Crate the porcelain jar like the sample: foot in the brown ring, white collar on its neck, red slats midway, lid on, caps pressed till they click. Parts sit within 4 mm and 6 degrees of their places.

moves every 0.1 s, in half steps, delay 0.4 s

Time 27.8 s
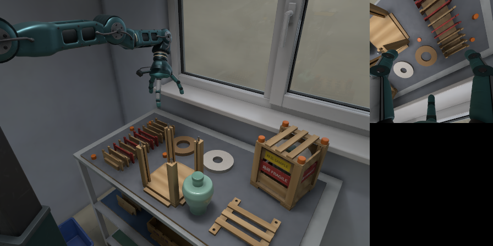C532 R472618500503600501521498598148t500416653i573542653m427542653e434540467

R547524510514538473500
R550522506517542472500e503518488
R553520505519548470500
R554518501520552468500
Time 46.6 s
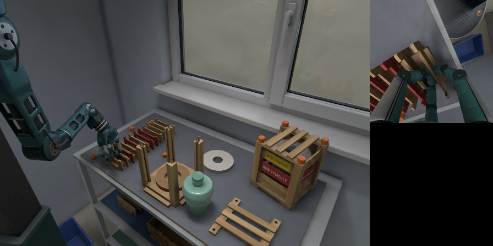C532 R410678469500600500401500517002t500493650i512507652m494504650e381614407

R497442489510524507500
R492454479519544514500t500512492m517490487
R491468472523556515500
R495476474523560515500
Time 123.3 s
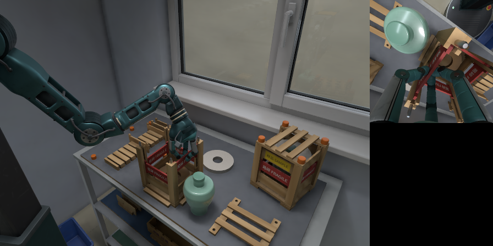C532 R493646423500600501424500564001t500487652i506503649m494503649e418604414

Rt500499500
Rt500499499i501501499m499501499
Rt500499499i502501499m498501499
Rt500496499i505503500m495503500
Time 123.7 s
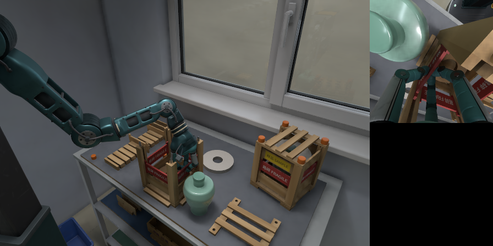C532 R493657423501600501423500564002t500486652i506503649m494503649e416605413

Rt500495499i508504502m492505502
Rt500496500i508504503m492504503
Rt500499501
R500498500t500498501i505503502m495503502
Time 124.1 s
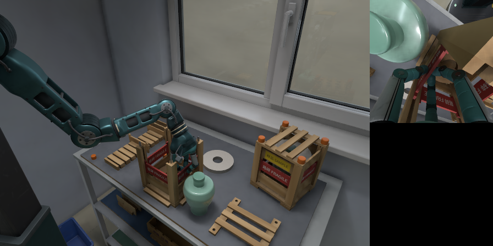C532 R493657423501600501423500564007t500483652i508505649m492505649e416605413

R500480500t500493500i509505501m491505501
R500454500t500487500i513507501m487507501
R499426510499490502500t500486500i513508500m487508500
R501406519497476503500
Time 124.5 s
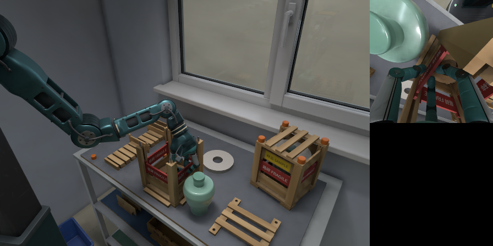C532 R493657423501600501423500564022t500479652i516509651m484509651e416605413

R518406501497462503500i505503500
R539418468497456503500
R547454432499460504500
R542492414502466501500
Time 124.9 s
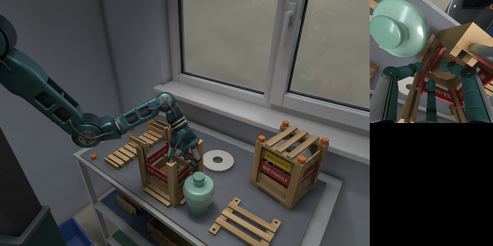C532 R493649424501600501422500563047t500467652i527516653m473516653e417605414

R529518417502472499500
R517524428501478498500
R509524448501482498500
R506520466501484498500
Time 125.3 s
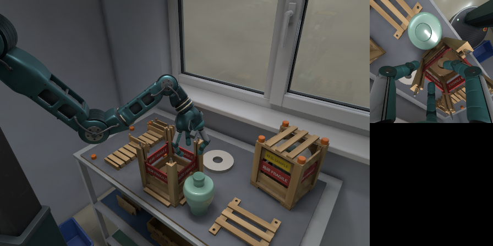C532 R499633419499600499408500539058t500463652i532518652m468519652e424601412

R503514482501490498500
hold
hold
hold
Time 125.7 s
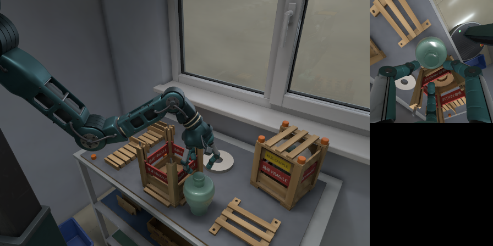C532 R503637404499600500402499522058t500463652i532519652m468519652e425601404

hold
hold
R500516500
R502532499t500503500i498499500m502499500
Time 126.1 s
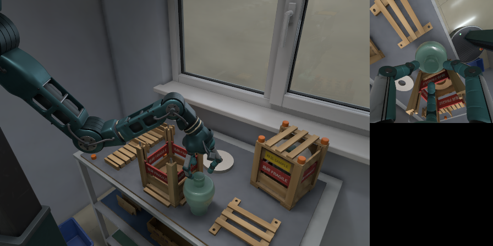C532 R504639402500600500402500518058t500463652i532519652m468519652e424602403

R501540498t500508500i493496500m507496500
R501538498t500512500i490494500m510494500
R500534500t500512500i490494500m510494500
R500528500t500504499i495497499m505497499
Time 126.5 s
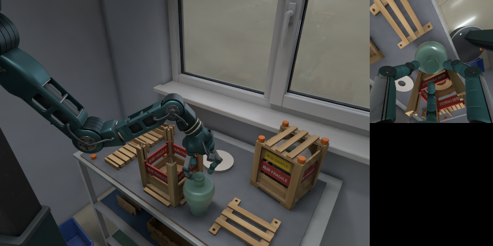C532 R504641402500600500402500518058t500463652i532518652m468519652e424602403

R498518499t500513494i484491492m517490492
Rt500523488i471483482m529483482
Rt500531483i464479473m537479473
Rt500530483i464479473m537478472
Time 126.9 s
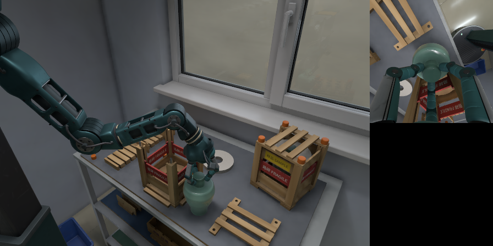C532 R504649401500600500402500518037t500474653i524514653m476514653e422603403

Rt500530483
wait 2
R500482500
R499458502
R508428507
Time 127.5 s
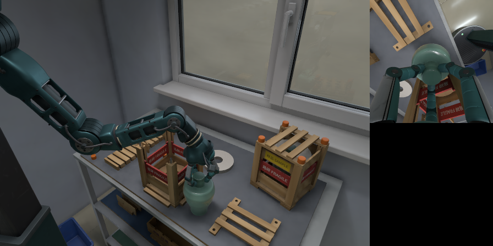C532 R504649401500600500402500518034t500476651i522512651m478513651e422603403

R511410514500498500500
R511400520
R505400524500496500500
R500404529
R492408535
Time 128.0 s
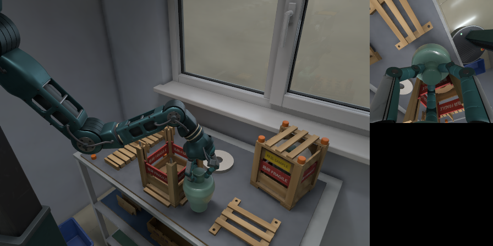C532 R505643402500600500402500518034t500476651i522512651m478513651e423602403

R482414541500498500500
R472422546500496500500
R457440554499496502500
R445458561499496502500
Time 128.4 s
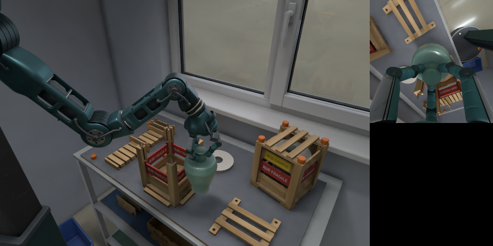C532 R506623407500600500401500516034t500476651i522512651m478513651e431597405

R434480562501494502500
R430496561501492502500
R433506558501492502500
R439510551499492502500
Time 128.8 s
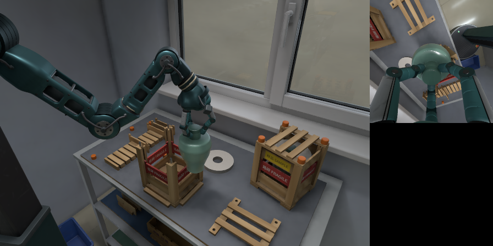C532 R501608416501600500401501514034t500476651i522512651m478513651e434594410

R451510540499492502500
R465508527
R483502514
R494498505
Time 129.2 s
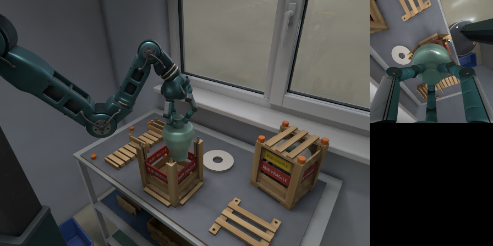C532 R487607429500600500400500509034t500476651i522512651m478513651e427598417

hold
hold
R499512498501498498500
R498528499
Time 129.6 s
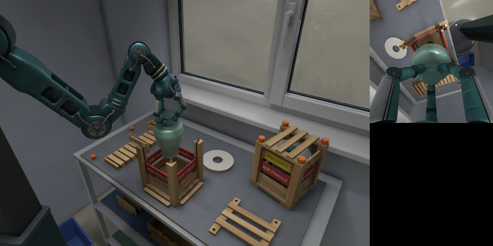C532 R479609435499600500400499505034t500476651i522512651m478513651e422601419

R498544499
R498552499
R498558499
R500558500
